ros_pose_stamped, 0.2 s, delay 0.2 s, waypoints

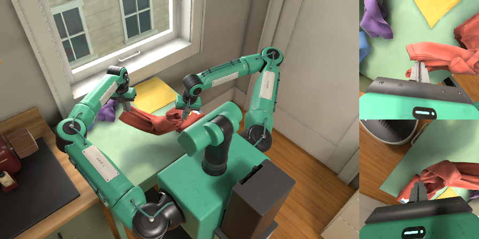R 426 -207 927, 13 10 -99, 60 78 16, 2. L 646 -34 926, -7 -5 -100, -78 -62 9, 4. Base. Camera -249 412 1912, 51 -44 -74, -65 -76 1
right_pose: {position: {x: 0.4257, y: -0.2074, z: 0.9270}, orientation: {x: 0.322, y: 0.943, z: 0.068, w: 0.045}}
right_gripper: {position: 0.0021}
left_pose: {position: {x: 0.6464, y: -0.0337, z: 0.9265}, orientation: {x: 0.898, y: -0.437, z: -0.022, w: 0.040}}
left_gripper: {position: 0.0043}
base: {forward: 0.0000, left: 0.0000, turn_left: 0.000}

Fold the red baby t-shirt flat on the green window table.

right_pose: {position: {x: 0.4161, y: -0.1204, z: 0.9122}, orientation: {x: 0.390, y: 0.919, z: 0.047, w: 0.041}}
right_gripper: {position: 0.0050}
left_pose: {position: {x: 0.6735, y: -0.0048, z: 0.9157}, orientation: {x: 0.837, y: -0.546, z: -0.025, w: 0.037}}
left_gripper: {position: 0.0000}
base: {forward: 0.0001, left: -0.0002, turn_left: -0.001}
